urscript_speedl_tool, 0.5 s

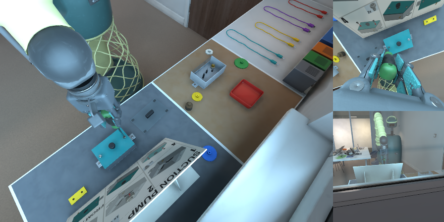R -164 425 203, 2 100 0, -100 2 -7, 31. Camera 645, -1 89 46, 100 1 0

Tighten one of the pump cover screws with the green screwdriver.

speedl(in_tool([-0.003, -0.003, 0.003, -0.01, -0.01, 2.06]), a=5)
rq_move(206)
